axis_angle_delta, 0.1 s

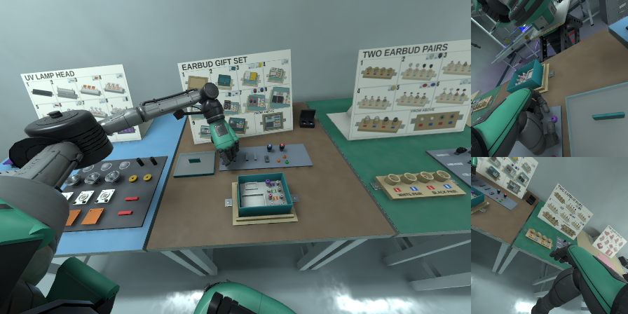R 302 -422 235, 0 0 -100, 98 21 0, 96, tips 15 -12 123, 21 106 124, 4 106 125, -13 107 122, -28 104 102. L 493 234 20, 0 -1 -100, 69 72 -1, 9, tips 17 -29 106, 18 -64 108, 7 -43 74, -10 -41 66, -22 -39 59. Base. Camera 170 32 425, 62 30 -72, 36 -93 -8

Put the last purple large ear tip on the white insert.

right thumb: 0.0 0.0 0.0; index: 0.0 0.0 0.0; middle: 0.0 0.0 0.0; ring: 0.0 0.0 0.0; little: 0.0 0.0 0.0
left position: 0.0 0.0 -1.4; rotation: -0.95 -0.32 0.01 0.1; gripper: 0.9; thumb: 0.0 0.0 0.0; index: 0.0 0.1 0.0; middle: 0.0 0.0 -0.1; ring: 0.0 0.0 0.0; little: 0.0 0.0 0.0
base: 0.0 0.0 0.0
